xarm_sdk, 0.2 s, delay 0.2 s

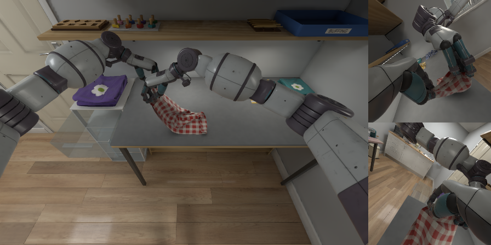R 692 138 1047, 2 22 -97, 7 97 22, 0, tips 25 76 144, 30 89 154, 4 57 153. L 812 154 1055, -1 -25 -97, -2 97 -25, 0, tips 23 -41 154, 29 -60 154, 10 -59 154. Base. Head 0 49. Camera 162 -1 1494, 66 0 -75, 0 -100 0
right.set_servo_cartesian([691.6, 138.3, 1047.4, 167.0, 0.1, 175.7])
right.set_gripper_position(0)
right.move_thumb(25.2, 76.5, 143.5)
right.move_index(29.9, 89.0, 154.0)
right.move_middle(4.2, 57.2, 153.1)
left.set_servo_cartesian([811.7, 154.1, 1054.7, -165.3, -1.0, -179.2])
left.set_gripper_position(0)
left.move_thumb(23.1, -40.9, 153.7)
left.move_index(29.4, -60.5, 154.1)
left.move_middle(10.3, -58.6, 153.6)
base.move(0.0, 0.0, 0.0)
head.move(0.0, 48.8)

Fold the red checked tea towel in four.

right.set_servo_cartesian([685.2, 95.0, 1102.7, 161.9, -0.5, 175.9])
right.move_thumb(25.7, 86.6, 137.4)
right.move_index(29.5, 76.3, 151.0)
right.move_middle(6.7, 48.6, 147.9)
left.set_servo_cartesian([808.0, 112.5, 1115.3, -160.8, -1.0, -179.3])
left.move_thumb(26.2, -81.6, 135.4)
left.move_index(28.3, -35.6, 141.1)
left.move_middle(6.8, -47.5, 147.7)
head.move(-0.2, 48.8)
